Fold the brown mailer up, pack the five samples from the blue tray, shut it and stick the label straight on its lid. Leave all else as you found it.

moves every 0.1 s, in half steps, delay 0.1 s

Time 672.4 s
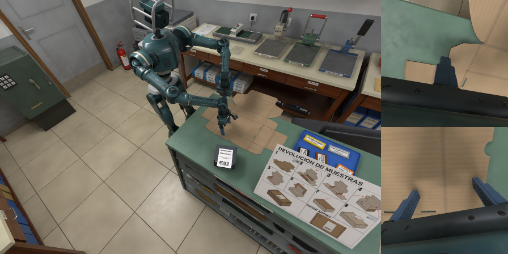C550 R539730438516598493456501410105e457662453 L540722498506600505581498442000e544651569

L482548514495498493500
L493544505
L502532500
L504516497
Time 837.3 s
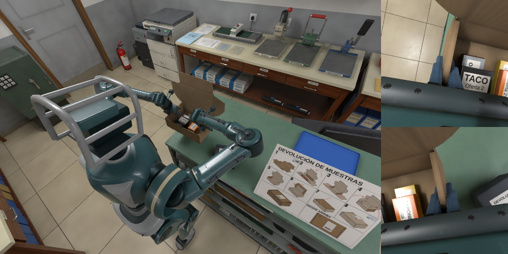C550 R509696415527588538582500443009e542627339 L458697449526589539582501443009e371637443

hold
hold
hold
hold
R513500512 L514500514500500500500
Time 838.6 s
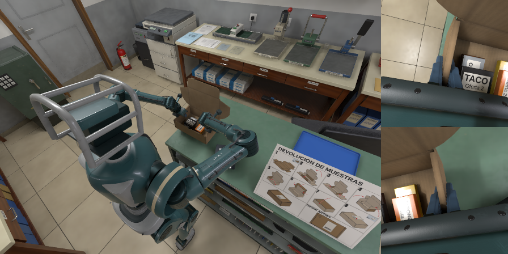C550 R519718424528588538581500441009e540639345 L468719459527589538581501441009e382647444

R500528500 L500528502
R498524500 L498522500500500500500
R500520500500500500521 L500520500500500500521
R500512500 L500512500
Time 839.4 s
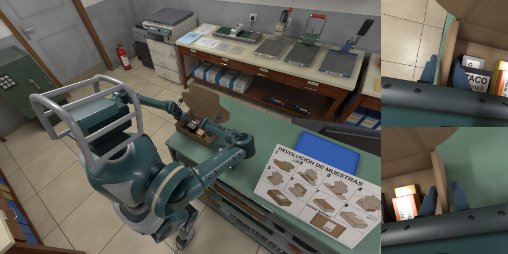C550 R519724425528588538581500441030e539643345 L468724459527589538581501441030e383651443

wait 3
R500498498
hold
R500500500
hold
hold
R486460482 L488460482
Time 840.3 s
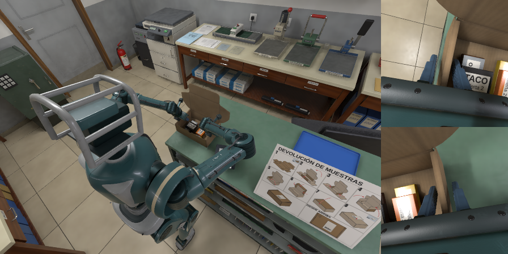C550 R518723424528588538581500441030e539643345 L468724459527589538581501441030e383651443

R476422467 L476422467500502502500e469458504
R476414465496490500500e513446475 L474414465500512504500e467452504
R481432472492478499500e509450477 L477432473499522506500e468462502
R490446481490470499500e504472484 L484446486499530510500e472466499
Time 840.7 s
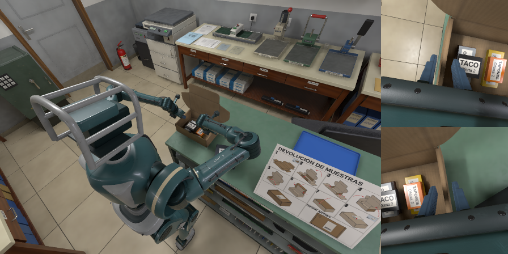C550 R514708418526589538585498447030e542633340 L464709453528589536576502435030e376642444

R496452483488466499503e512466471 L485452492499534512503e474468495
R502454484488464499500 L486454496499536512500
R506454487488464499500 L486454502499536510503
R509456489488464499500 L487456508499536510500
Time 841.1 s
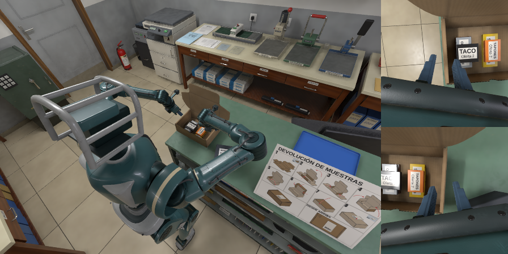C550 R514698415517592536596493472033e544627334 L460699452529592527556507417035e371636443

R515456492488464499503 L487456510501536512500
R515458492488464499500 L488456513501536512500
R515458492488464497500 L488456515499536512504
R517458492488464497500 L486458514499536512500
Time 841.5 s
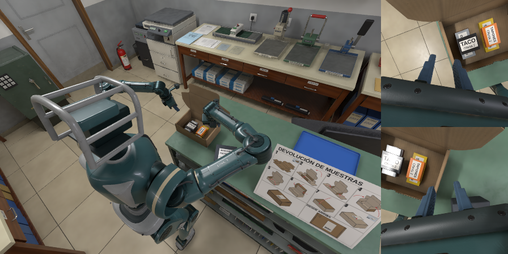C550 R517689413509594532600491499036e546623329 L458689455527595519531510406039e368633442

R517456492488464499504 L486458514499536510500
R517456492488464499500 L486456514499536510500e499476496
R517458492488464497500e497484494 L488456515501536512500e504474499
R519458496488464497500e496484500 L490458515501536512500
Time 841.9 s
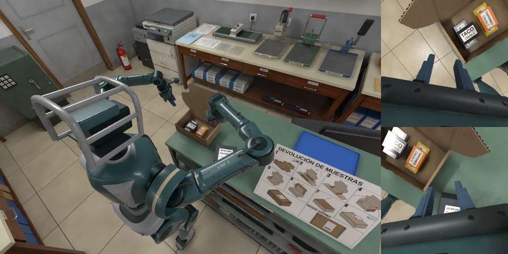C550 R521679411503597525596490526040e546621327 L455680458523597511504510401039e368628442

R520460500488464499500e495490505 L496460520499536512500
R523464511488464499500e492494515 L503464527499536512500
R524470521488464499500e486494529 L512468530501536512500
R524480531488464497500e481498542 L522478531501536510500
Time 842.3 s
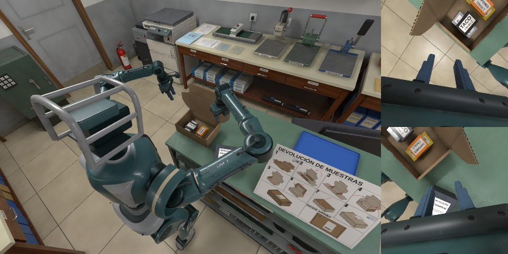C550 R526671413499598517586492551040e544619330 L455672463517599504477508403039e374625442

R524488537488464497500e476502549 L528488534501536510500
R521496539488464499500e473508553 L532496534501536512500
R521500543490464499500e469508559 L534500534501536512500
R526500552490468497500 L542500537501532510500
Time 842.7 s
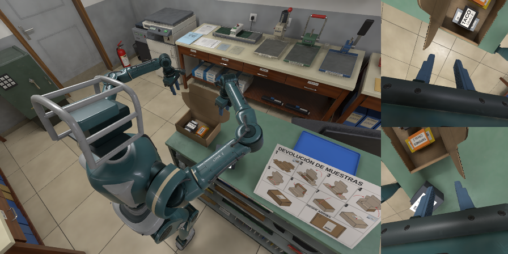C550 R531670423496600507566497575040e538620342 L463671471508600499448503414039e388624442

R528500554492474497500 L544500540501526508500
R516500534496486498500 L529502528500514504500
R507502511
R502498500 L500498500
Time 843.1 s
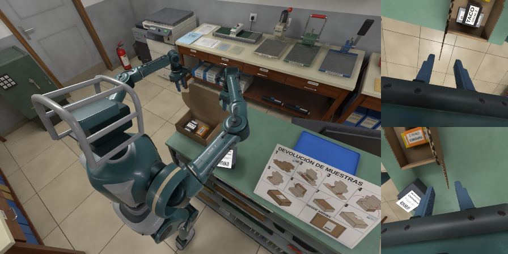C550 R534670429497600504559499580040e531622351 L468671475505600498441501419039e400625440

hold
R502504502500500500500 L502504502
R501526504 L501528506
R501550506498500502500 L503552510498500502500
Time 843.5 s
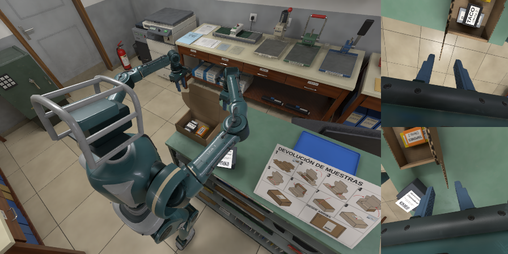C550 R534672429497600504559499580040e531623352 L468673476505600498441502419039e400626440

R501564506496500503500 L504566513498500504500
R501562508 L505562511498500504500
R501538504 L503538506
R500512500
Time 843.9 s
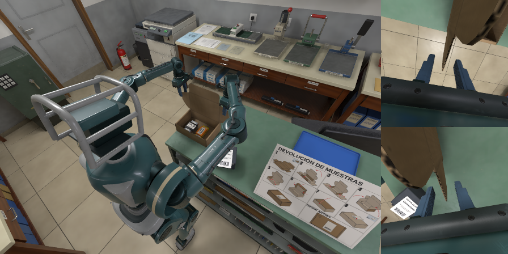C550 R534684430495600502559501580040e531629354 L469685478503600496441499419039e403632441

R500500500500500500500
R500500500500500500497 L498498500500500500497
hold
L500500500500500500497
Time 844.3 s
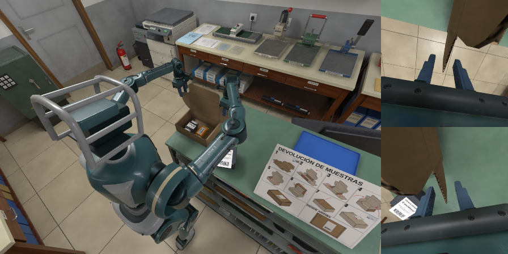C550 R534684430495600502559501581037e531630354 L468685478503600496441499419036e403632441

R500498500500500500497
L500500500500500500497
R500500500500500500497
L500500500500500500497
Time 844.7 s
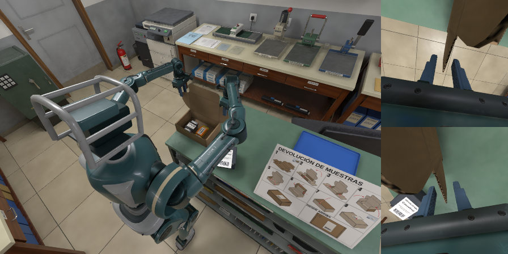C550 R534684430495600502559501581031e531630354 L468684478503600496441499419026e403632441

R500500500500500500497
L500500500500500500497
R500500500500500500497
L500500500500500500497
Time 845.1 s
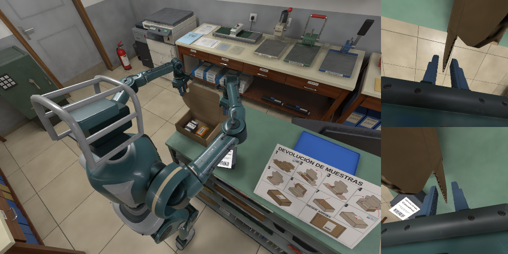C550 R534684430495600502559501581025e531630354 L469684478503600496441499419020e403632441

R500500500500500500497
L500500500500500500497
R500500500500500500497
L500500500500500500497
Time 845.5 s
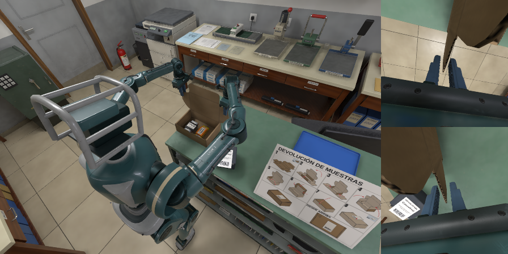C550 R534684430495600502559501581019e531630354 L469684478503600496441499419014e403632441

R500500500500500500497
L500500500500500500497
R500500500500500500497
L500500500500500500497
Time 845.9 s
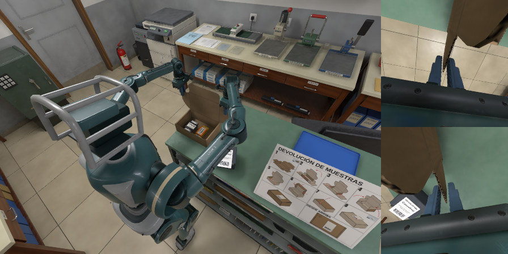C550 R534684430495600502559501581013e531630354 L469684478503600496441499419012e403632441

R500500500500500500497
L500500500500500500497
R500500500500500500497
hold
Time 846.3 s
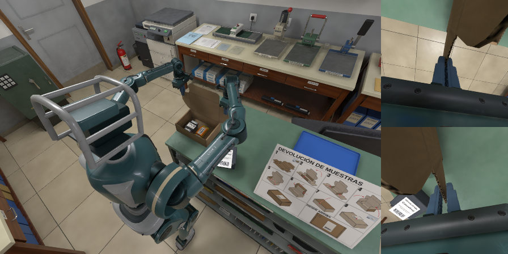C550 R534684430495600502559501581004e531630354 L468684478503600496441499419002e403632441

R500500500500500500497
hold
hold
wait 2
R497500496500516500507e502488496 L497500494500484500500
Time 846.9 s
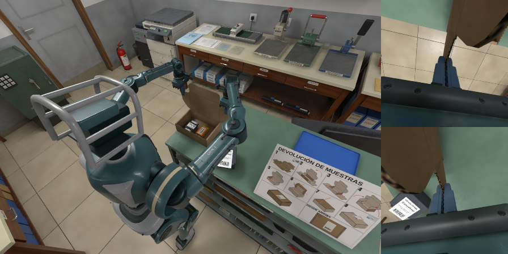C550 R534684430495600502559501581002e531629354 L468684478503600496441498419002e403632441

R491500491500530500500 L493500489500470500500
R489500489500536500500 L494500487500464498500e477490505
R487500490498538500500 L496500487500462498500
R487500490498538502500 L496500485498462500500
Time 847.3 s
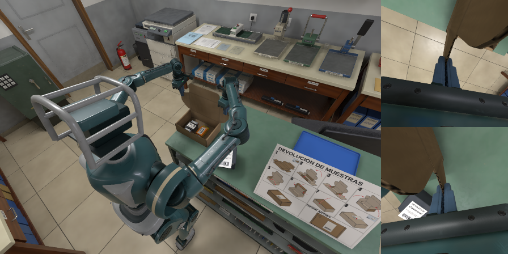C550 R533684428496600503575501566002e533627351 L467684476504600497459499409002e399631442

R487500492498538500500 L498500486498462500500
R487500492500538500500 L498500486500462500500
R485500494500538500500 L498500484500462500500
R485500494500538500500 L500500484500462500500
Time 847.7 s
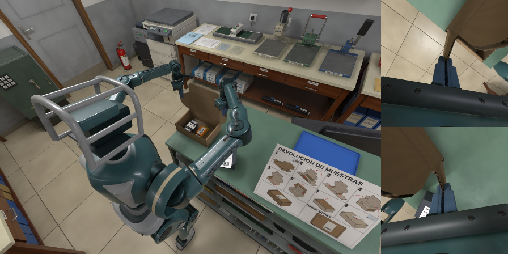C550 R530684426498600504592501540002e535626349 L466684472504600499489499401002e396630442

R484500496500538500500 L500500486498462500500
R484500498500538500500e498488500 L502500486498462500500e494492499
R484500498500538502500e496488501 L502500484500462500500e494488501
R484500498500536500500 L504500484500462500500
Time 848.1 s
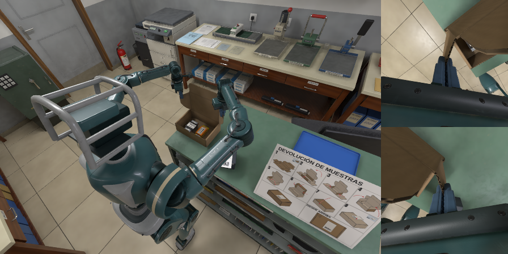C550 R527684426499600504599501516002e535624348 L466684469504600500514499401002e394629442

R484500500500536500500 L504500484498462500500
R484500502500538500500 L506500487498462500500
R484500502500538500500 L506500487500462500500
R486500502500538500500 L508502487500462500500
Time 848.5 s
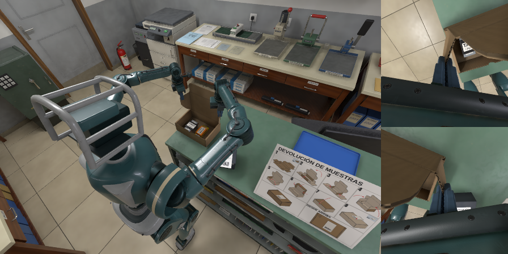C550 R523684426500600504599500485002e534623349 L467684466504600502544500410002e394628442

R485500504500538500500 L508500487498462500500
R485500506500538500500e489490509 L510500487498462500500
R485500506500536500500e489488509 L510502487500462500500e506490497
R487500506500536500500e489490509 L509502489500464500500
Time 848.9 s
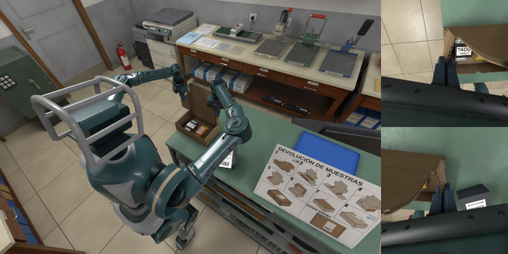C550 R520684427501600504591500458002e532621350 L469684463503600503567500426002e396627442

R487500508500538500500 L511502491498464500500
R487500510500538500500 L511502491498462500500
R489502509500536498500 L511502491500462498500
R488504503506530497500 L506506487505470495500
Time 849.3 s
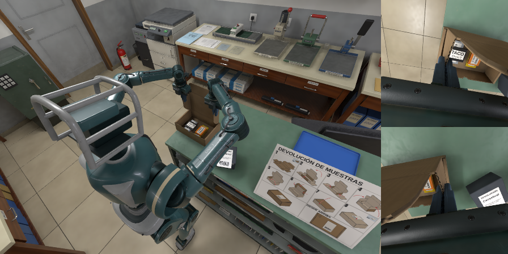C550 R517684428503600503576500435002e529620353 L472684461502600504584501447002e398626441

R485508494513522492500 L498508484509478489500
R484514484520512484500 L488514480518488484500
R481518477526504481500 L483520478525494481500
R481522474529502479500e514470465 L479522475529498479500e441492503
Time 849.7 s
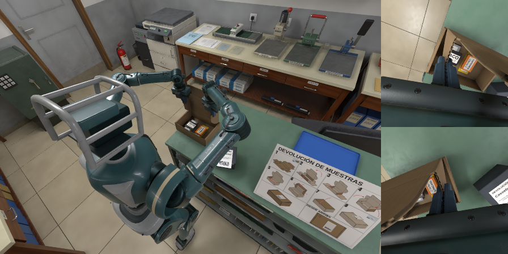C550 R514685426512598514570502428002e533616347 L471686457510598516589498455002e389625442

R483524474529502479500 L479524475529500477500
R485528476529500479500 L481526477529500477500
R485530476529500479500 L483530478527498479500
R485532478529502479507 L484532480527498479500
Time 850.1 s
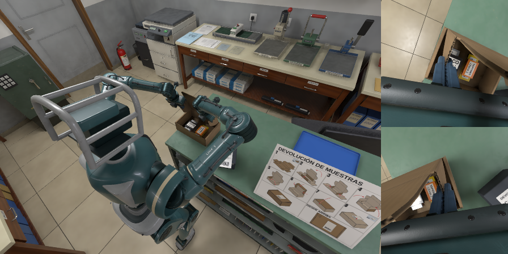C550 R510691420530587538571507430002e533612343 L466692452528587540588493454002e379626443

R486534480529502479500e492504515 L484534482527498479500
R488536482529502479500e491514523 L486534484529500479500
R490538485528502481500 L488536486529500479500
R492540487531500480500e498552530 L489536489529498479500
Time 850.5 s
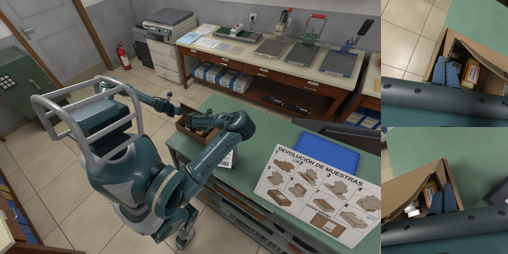C550 R507698417543571556572511431003e531614348 L463699448541571557587489452002e376634444

R493540489531500480500e505576529 L491538491529498479500e508550503
R495540489529502479500e503590529 L495538493529500479500e512552499
R495538491526502481522e501590522 L497534496527500479523e512554497
R497526494517500490500 L497520496516498486500e508538499
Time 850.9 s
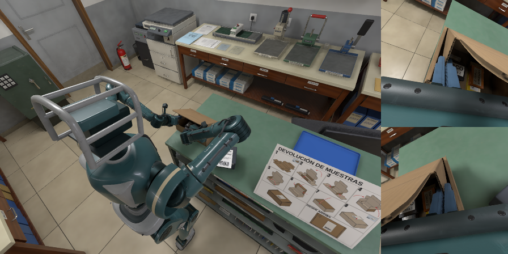C550 R506705415551552568574513434003e531631354 L462706446550552569585486449002e378645444

L500508496e506510501
L502500498500500500500e504498500
hold
hold
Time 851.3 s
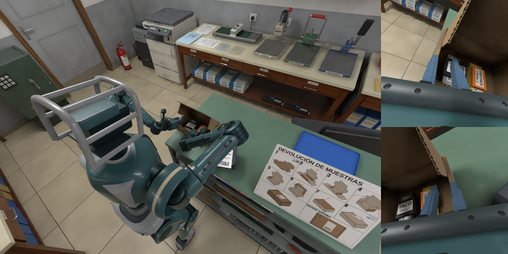C550 R505707414552547571574515435025e532634354 L462708445551547572585485449025e379647444

hold
hold
R479480471e511514489 L477482473
R469464442e514514484 L451464454
R500464434e531498463 L431464486e416492494
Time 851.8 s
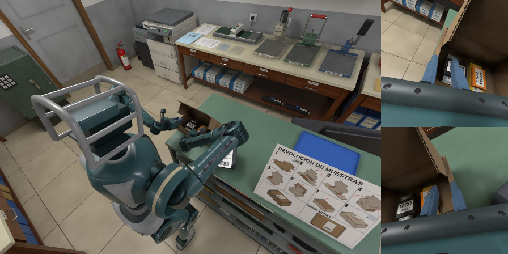C550 R502703408552548571574515435025e534635352 L457704441551547572585485449025e376646444

R545474441e555496426 L423476539500502502500e366490476
R564472453494500503500e567488399 L429482568494510503500e340484456
R559460463487498508497e558478386 L449478570487520506500e352478444
R539444481480498512500 L481472570481526510500
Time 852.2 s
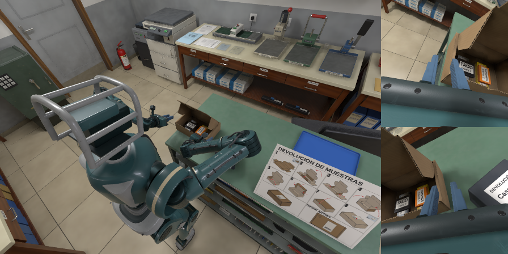C550 R511698399551551569574514435025e546632333 L444700450554551567583485446025e346642435

R520436498474496515494 L511468572479528509500
R509434511474496517500 L534466571479528507500
R504436513474496517495 L541468563481528508500
R501440512476496515500 L540470555483526508500
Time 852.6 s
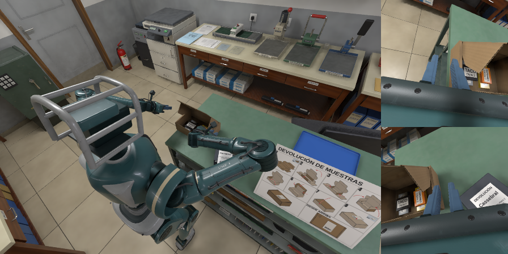C550 R515684398543567560575511435012e548620321 L447694465561564547571481432025e343634433

R501446512480498514500e490456485 L536472553485522508500
R501448512480498512497 L534476551485520508500e546474518
R503444512478496513500 L540476551485522508500e548506522
R503440512476496515493 L549478548481526510513e565518528
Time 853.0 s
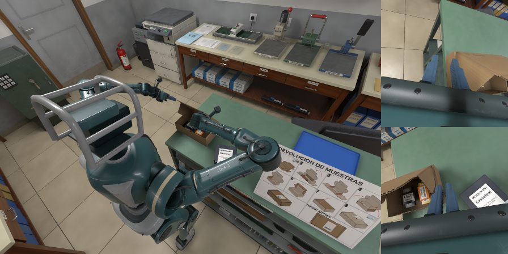C550 R516672401534580549575508435006e545612318 L454689476563572528561477424025e353628437

R500436516474496517500 L562480522479528509500
R495436522472496517500 L574488491479530509520
R482446530472496517500 L575496467480530512500
R469460543474496517500 L572502452480530512518
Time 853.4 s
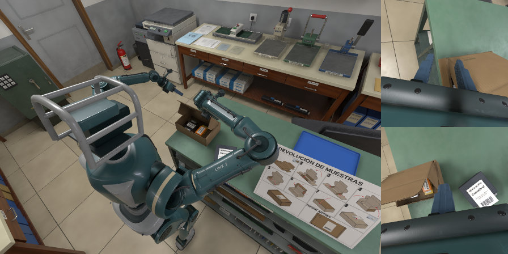C550 R515658405523591533577504436000e541606324 L468685479561579503546468417051e372631443

R460478549474494517500 L569506446479530509500e592508507
R453494553474494517500 L567506446479528509518e595508501
R451504554474496517500 L569504446480528512500e600512492
R451506554474496517500 L569506444480530512518e615520486
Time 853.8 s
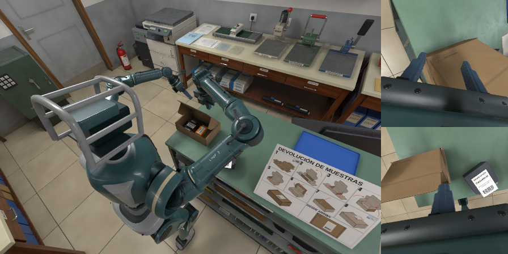C550 R505655417508599512579501439000e531606342 L485686466551582475528456415078e392633443

R449506556483498510500 L567506448481528510500e618520476
R446506560494500503500 L563506449481526510518
R442506563 L567506444485520506500
R439506567e424510559 L578506437494510503500
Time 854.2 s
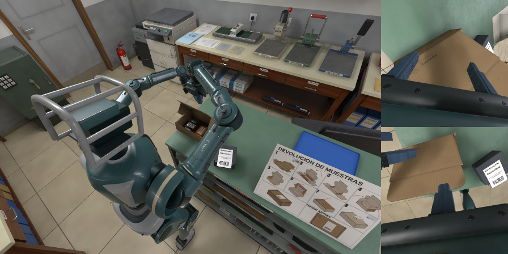C550 R494656428503600504580500439000e518609357 L497687456539580456516446417105e417638436

R454506551 L560504451
R477502523 L527502479
L504500499
hold
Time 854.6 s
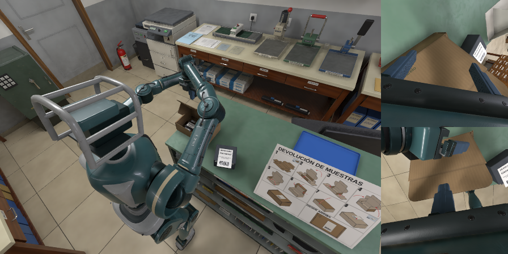C550 R486657436503600504580500439000e509610363 L507688448538580454514445417105e424639432

hold
hold
hold
L500500502
hold
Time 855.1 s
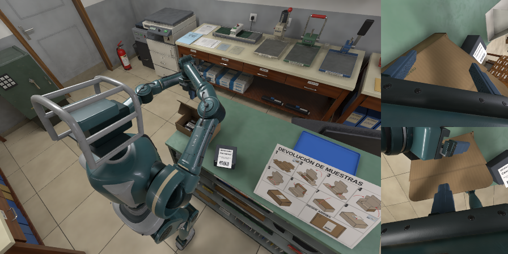C550 R487657436503600504580500439000e510610363 L507688449538580454515446417105e424639432

hold
R498504498 L500500500
R488522484
R478542469
R476542465
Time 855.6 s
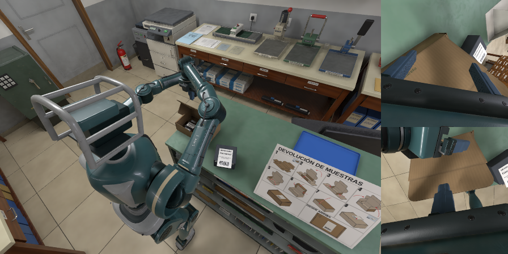C550 R484661433503600504580500439000e513611362 L507688449538580454515445417105e424639432

R478532469
R476530469506500497500
R472536464513500490500e519484478 L500504500
R470542462520500484500e511476479 L499530496
